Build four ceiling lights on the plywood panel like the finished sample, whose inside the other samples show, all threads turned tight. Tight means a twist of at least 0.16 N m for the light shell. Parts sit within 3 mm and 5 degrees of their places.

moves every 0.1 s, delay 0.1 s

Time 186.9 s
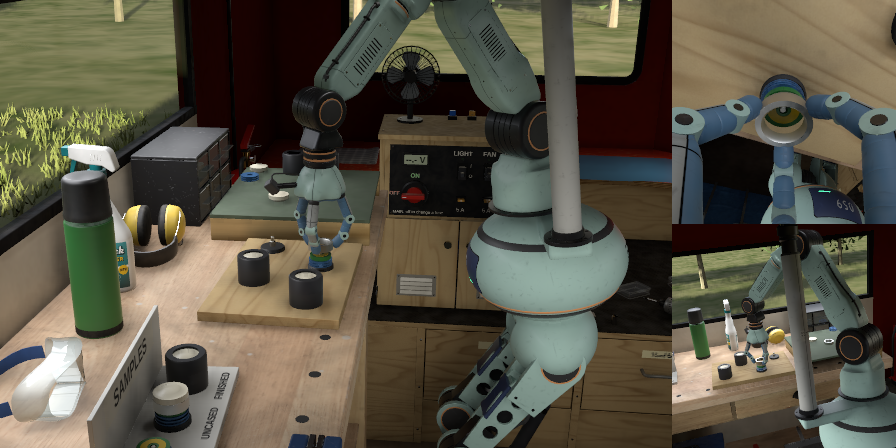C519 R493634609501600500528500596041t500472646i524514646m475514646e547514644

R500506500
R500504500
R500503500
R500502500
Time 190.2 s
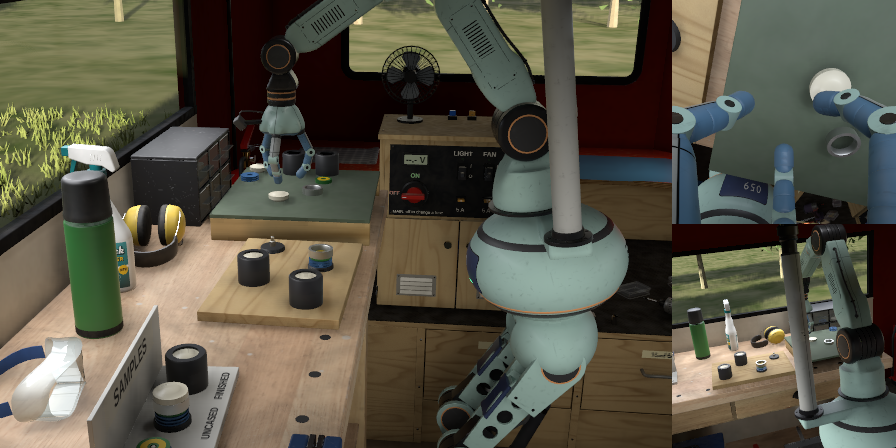C519 R472619675500600499528501596054t500465646i530517646m470517646e546512669

R494519519
R497516508
R499511502
R500506500
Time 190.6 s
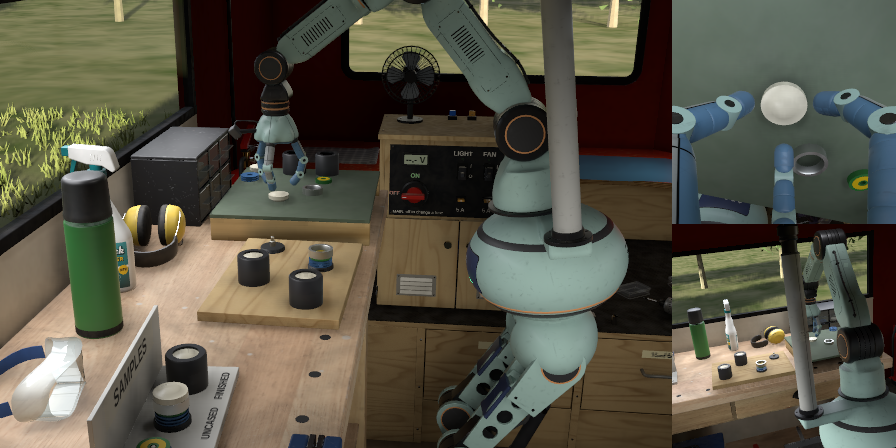C519 R469626685500600500528500596054t500465646i530517646m470517646e540517673

hold
hold
hold
R500503499
R501506499
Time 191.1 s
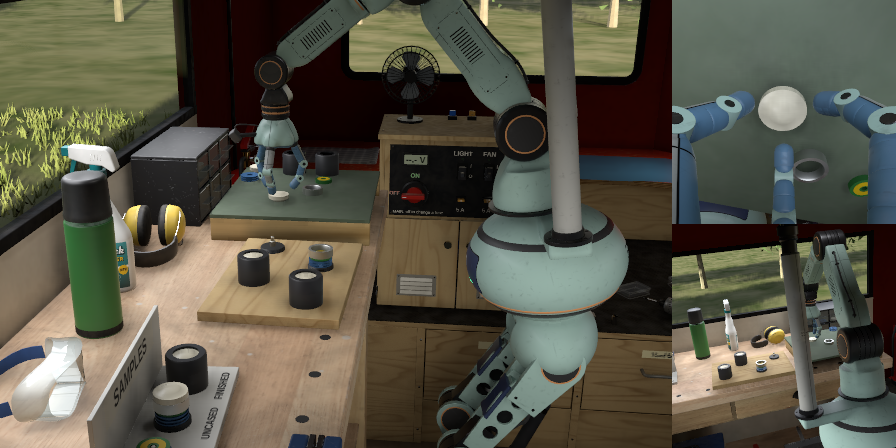C519 R469628685500600500528500596054t500465646i530517646m470517646e540517673

R501509500
R501510500
R500508500
R500505500
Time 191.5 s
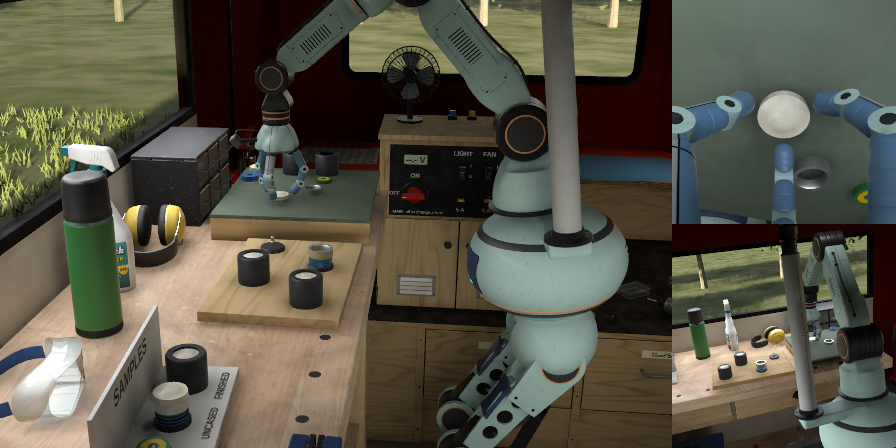C519 R469631685500600500528500596054t500465646i530517646m470517646e538518673

R500503500
hold
hold
Rt500504500i497498500m504498500
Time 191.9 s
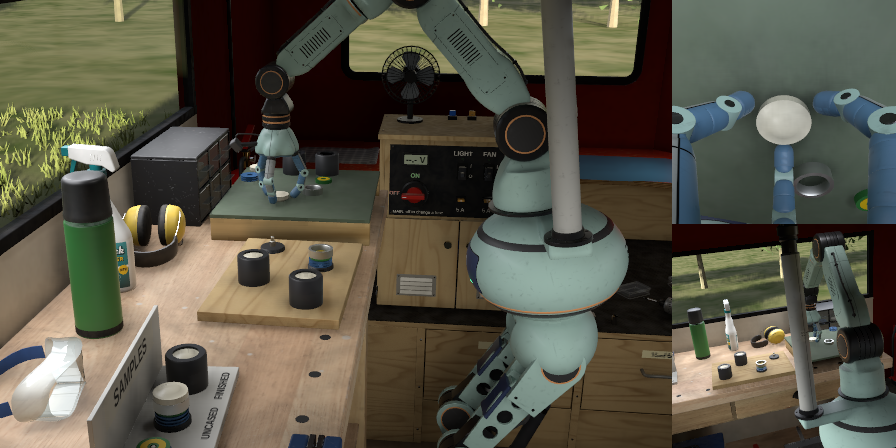C519 R469633685500600500528500596054t500465646i530517646m470517646e538519673

hold
Rt500504500i497498500
Rt500504500i497498500m504498500
Rt500504500i497498500m504498500
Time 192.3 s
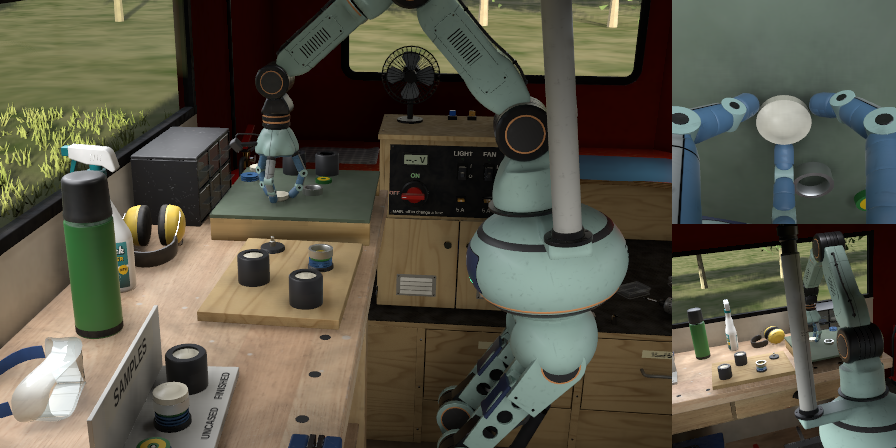C519 R469633685500600500528500596047t500469646i527516646m473516646e538519673

Rt500504500i497498500
Rt500499500i500500501m500499500
Rt500502499i496498499m504497498
Rt500506498i492495497m508495497
Rt500509497i489494495m511494495
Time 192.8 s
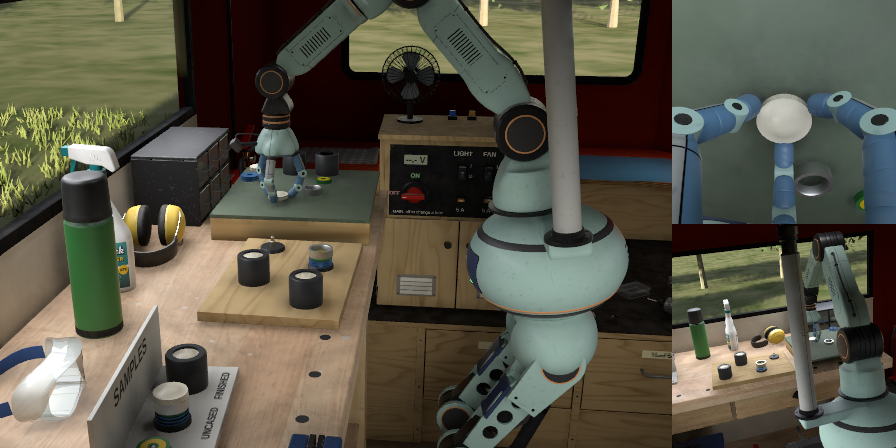C519 R469633685500600500528500596042t500471646i525514647m475514646e538519673

R500499500m510494496
R500495500i490495496
R500489499
R502480495
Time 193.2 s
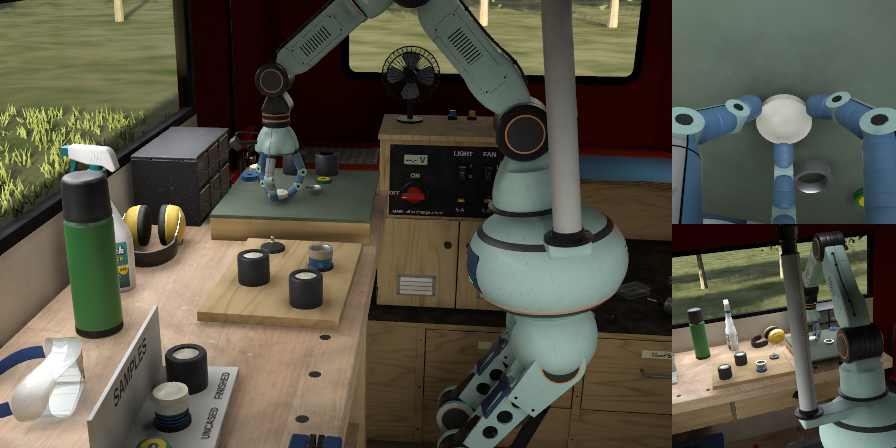C519 R469631685500600500528500596040t500472646i524514646m476513646e538518673

R504473489i491495497
R508473476
R512476463
R514482456
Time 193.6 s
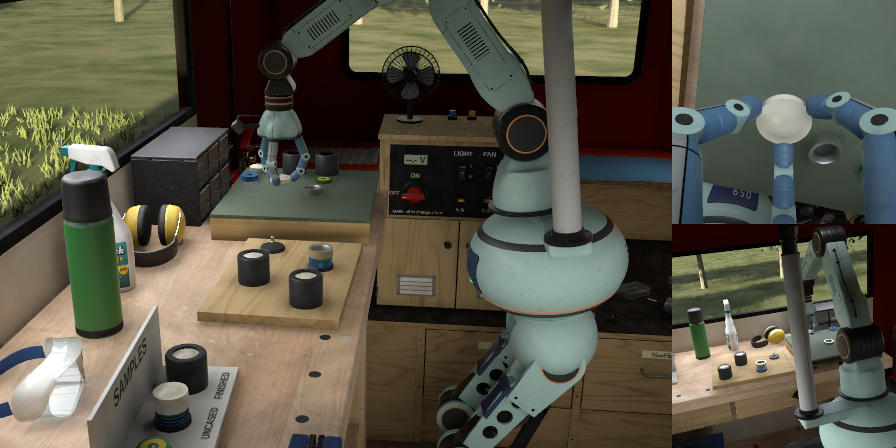C519 R471620677500600500528500596040t500472646i525514646m476513646e544513670

R516488452
R516493451
R516496450
R516498451
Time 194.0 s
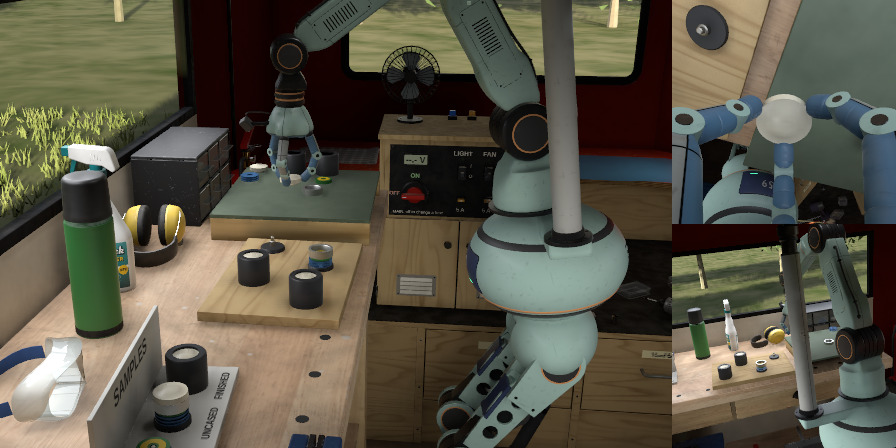C519 R478616656500600500528500596040t500472646i525514646m476514646e552509664

R515500451
R516502451
R516503451
R515506451
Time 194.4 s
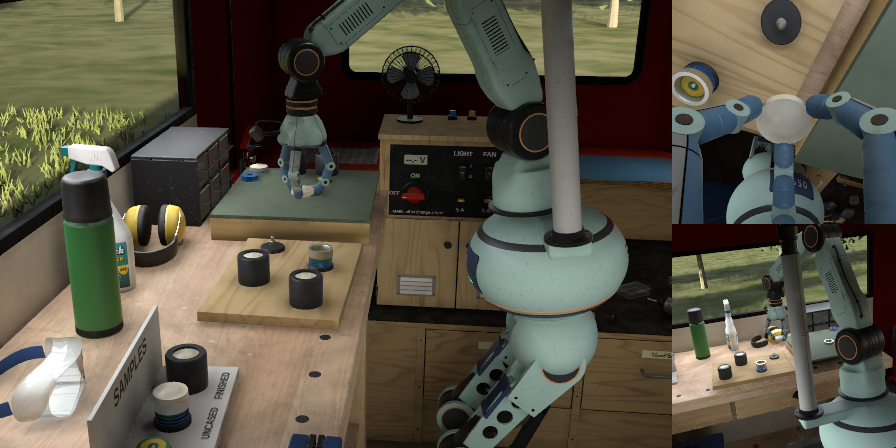C519 R485616634500600501528499596040t500472646i525514646m476514646e555507658

R515509452
R514514456
R512519463
R508521475
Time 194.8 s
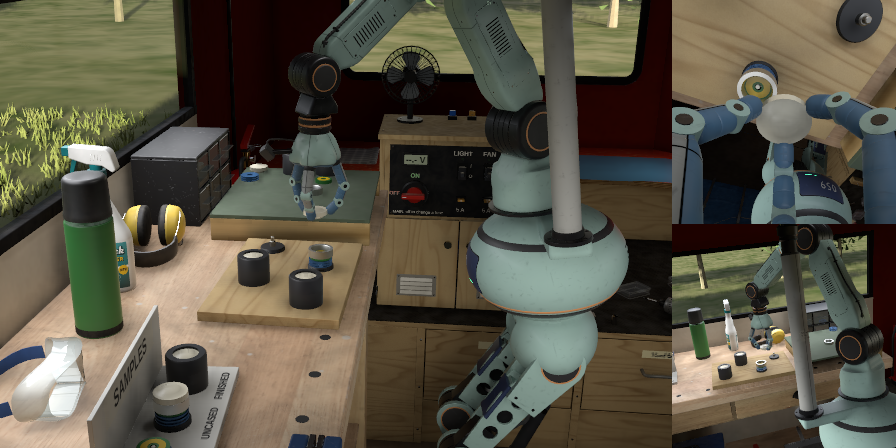C519 R491621614500600501528499596040t500472646i525514646m476514646e554509650

R504519487
R501514495m510496497
R501510499
R500505500
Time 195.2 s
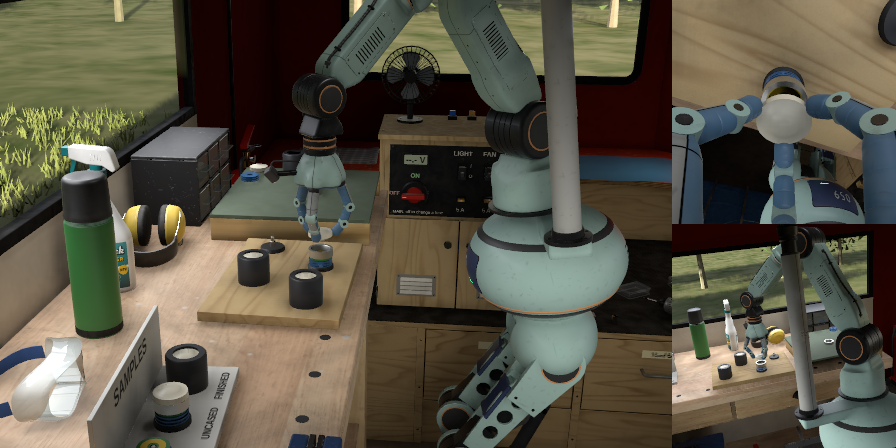C519 R493628609501600500528500596040t500472646i525514646m476514646e550512646

hold
hold
R500503501
R500506501
R500507500
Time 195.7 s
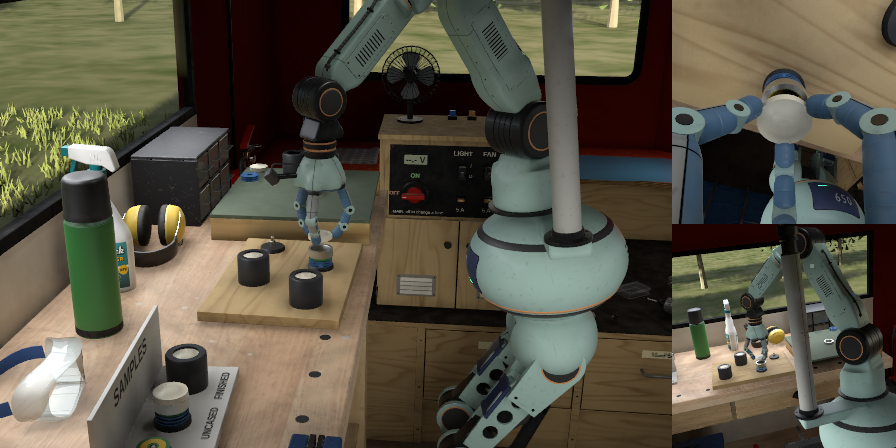C519 R493629609500600500528500596040t500472646i525514646m476514646e549512646

R500507500
R500507500
R500506500
R500505500m509494497
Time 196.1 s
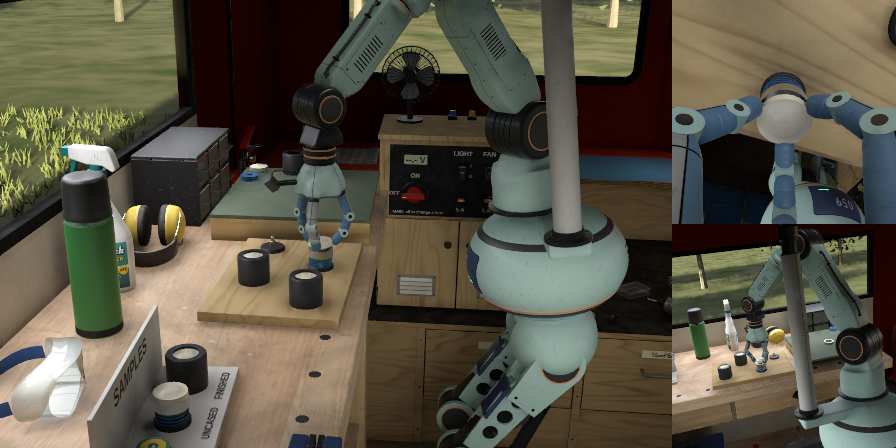C519 R493633609501600500528500596040t500472646i525514646m476514646e548513645

R500505500
hold
hold
Rt500505498i492496497m507496497
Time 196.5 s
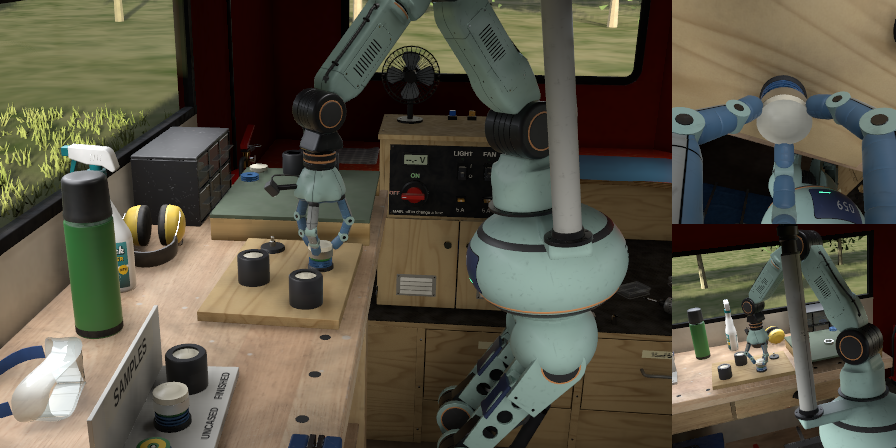C519 R493634609500600500528500596041t500472646i525514646m476514646e547514644

Rt500502499i497499499m503499499
Rt500499500i501501500m499501500
Rt500497500i503502500m497502500
Rt500496500i503502500m496502500
hold
Ri502501500m497501500
Rt500498500
Rt500498501
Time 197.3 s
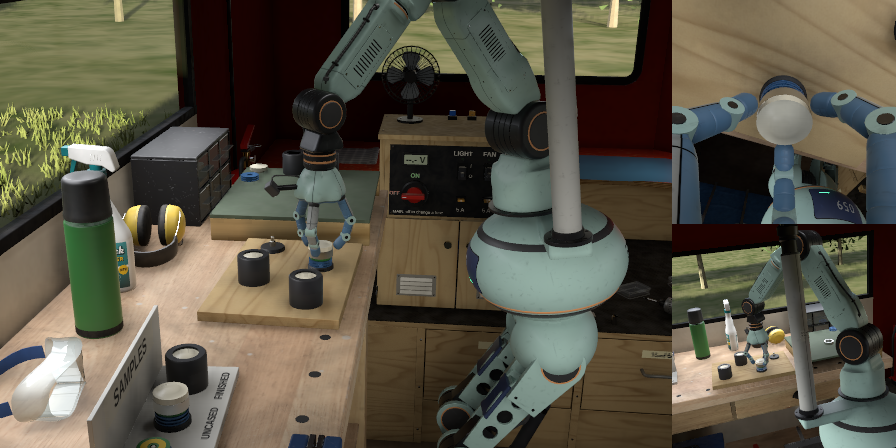C519 R493634609500600500528500596050t500468646i529516646m471517646e547514644

R500495500
R500488501t500493501i506504501m494504501
R500479504500499500500t500493500
R500473511500497500500m495503500
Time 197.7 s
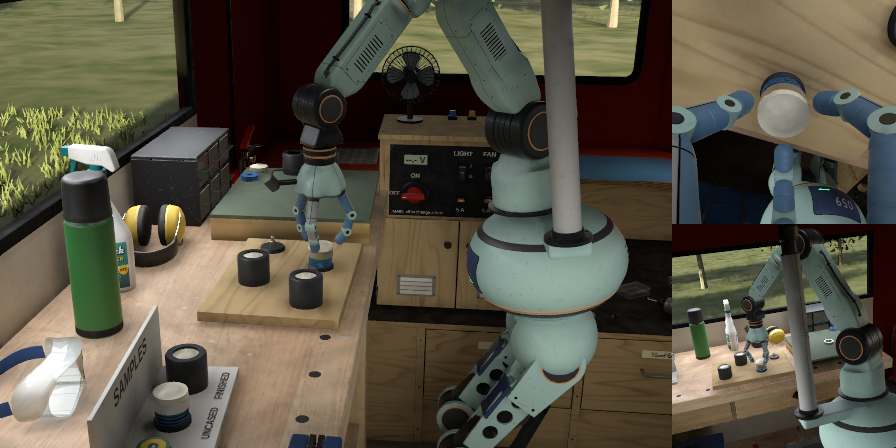C519 R493631609500600500528500596058t500463647i532518647m468518647e548513645

R501473527500492500500
R501478542500487500500
R500484550500485500500
R500489552501484500500
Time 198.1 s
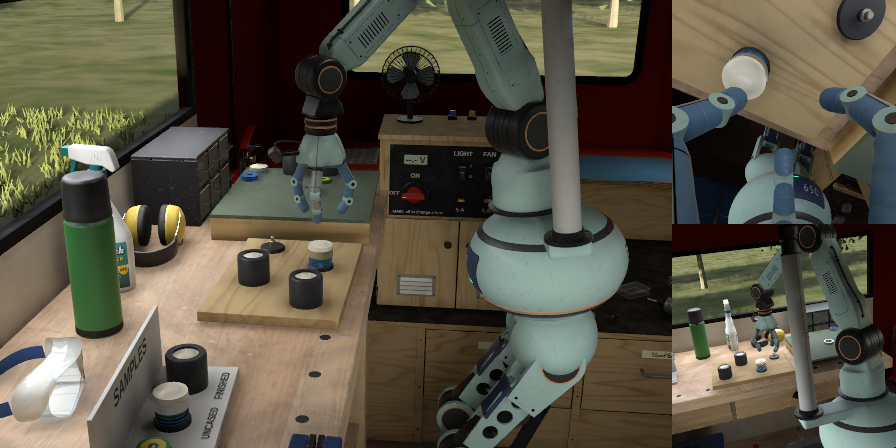C519 R493620623500600499514501599065t500459647i535520647m465520646e556507653

R501492554501484499500
R501494554501484499500
R500496554501484500500
R500497553501484500500
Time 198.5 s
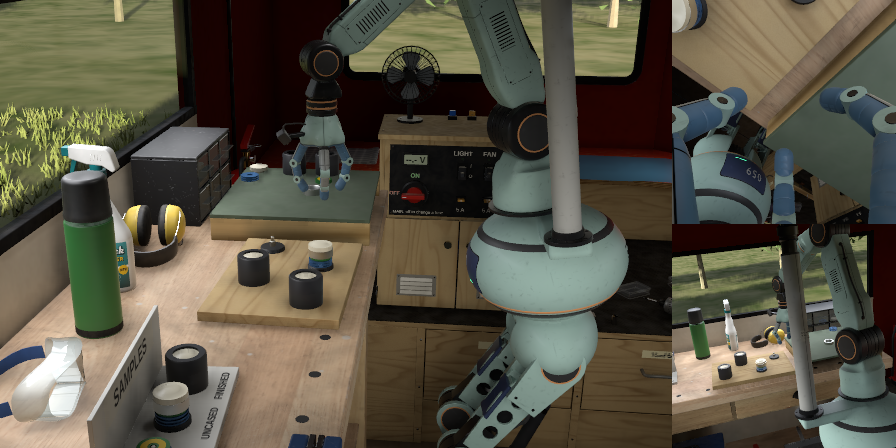C519 R494617646500600499489501599066t500459647i535520647m465520646e562504661

R501498554501483500500
R500499554501483500500
R500500554501483500500
R500500555501483499500
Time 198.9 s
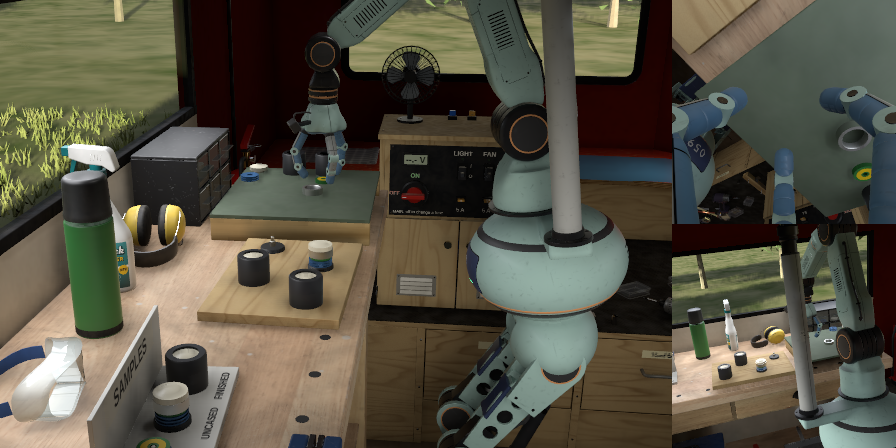C519 R494616670500600499465501594066t500459647i535520647m465520646e565503666

R500500554501484499500
R500501554501484500500
R501501555501483500500
R501501555501483500500
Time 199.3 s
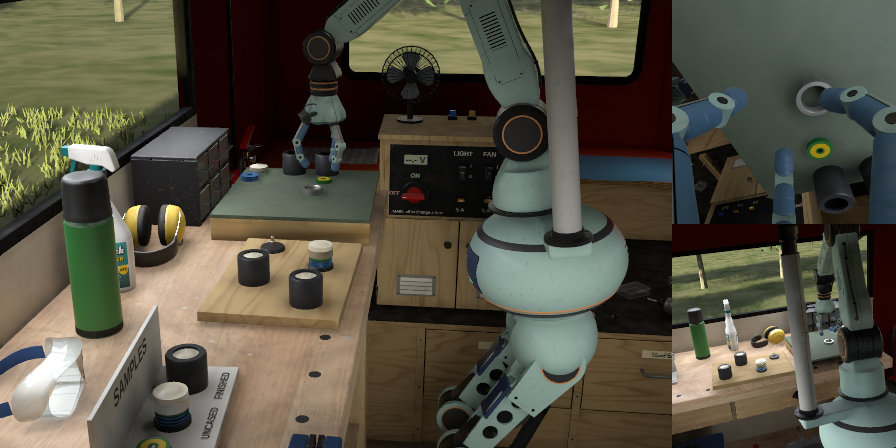C519 R495616693500600499443501582066t500459647i535520647m465520646e563504672

R500501555501484500500
R500501554501484500500
R500501553501484500500
R500501552501484500500
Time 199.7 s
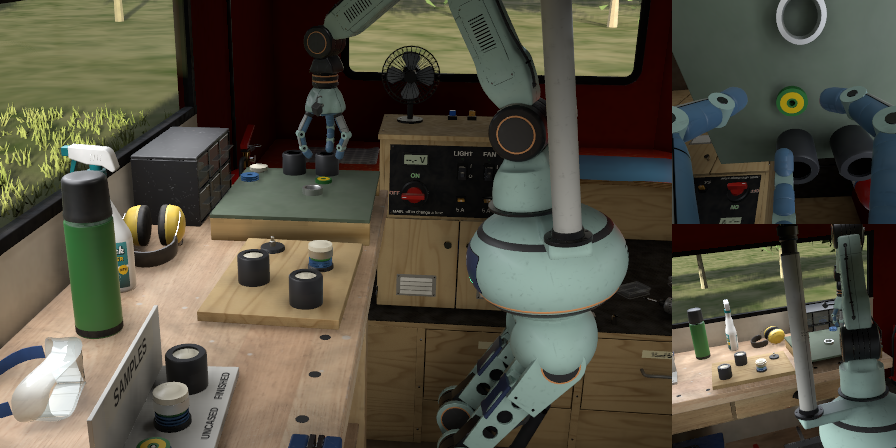C519 R495616717500600499424500565066t500459646i535520647m465520646e559506679

R500502546501486500500
R500502539501488500500
R500503528501491500500
R500505518501495500500
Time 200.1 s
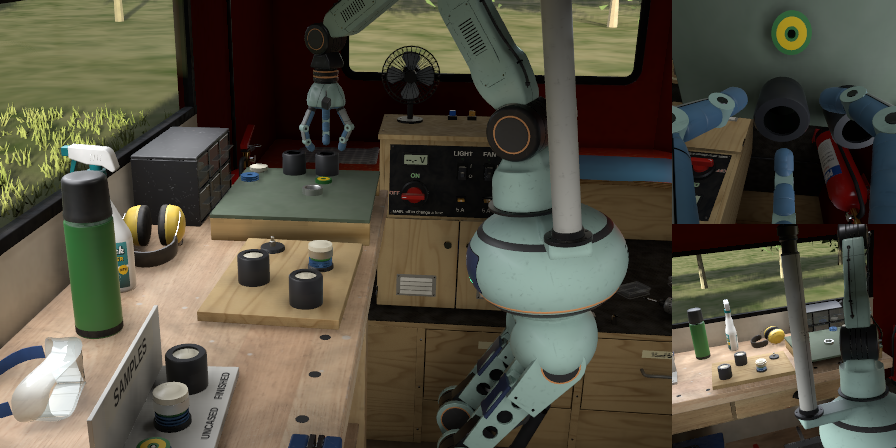C519 R496617736500600499413500548066t500459646i535520647m465520646e555511688

R500506509
R500506502500499500500
hold
hold
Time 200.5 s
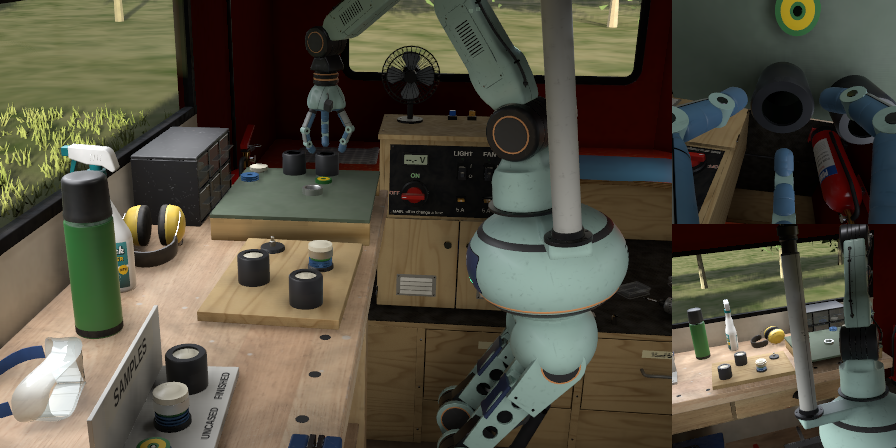C519 R496619739500600499411500545066t500459647i535520647m465520646e553512691

hold
R500504499
R500508499
R500512499
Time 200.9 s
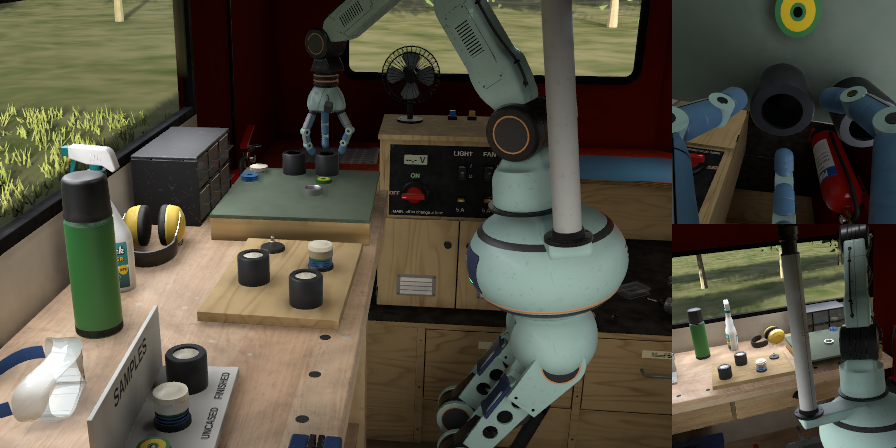C519 R496620739500600500411500545066t500459646i535520647m465520646e553513691

R500515499
R500512499
R500507500
R500503500
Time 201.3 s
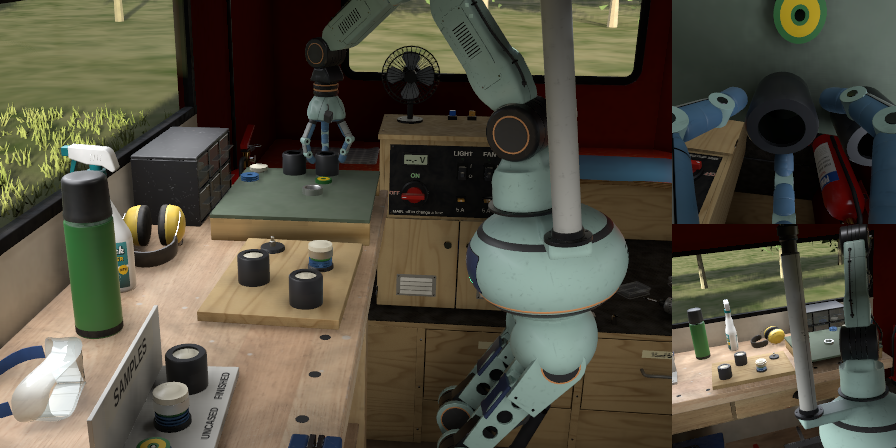C519 R496625739500600500411500545066t500459647i535520647m465520646e551514693

hold
hold
Rt500505500i495497499m504498500
hold
Rt500505500i495497500m504498500
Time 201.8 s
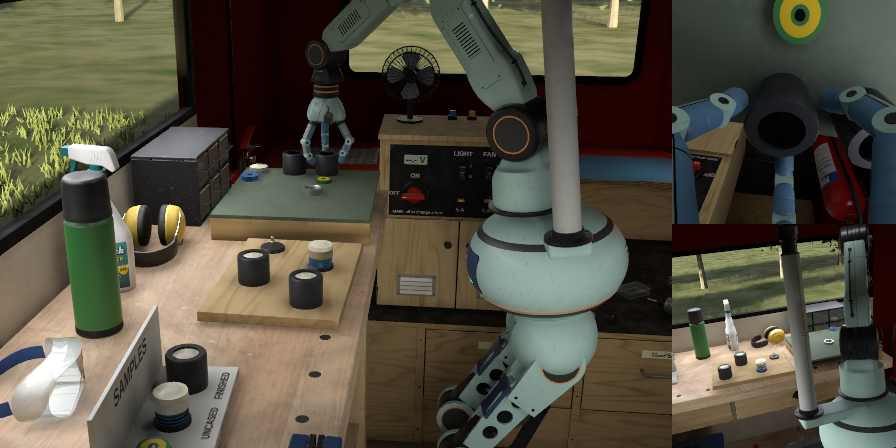C519 R496626739500600500411500545064t500460647i534520647m465520646e550514693

Rt500505500i496497500m504498500
Rt500505500i496498500m504498500
Rt500501500i499499500m501499500
Rt500505498i493496498m507496498
Rt500510497i487492496m513492496
Rt500513496i484490494m516490494
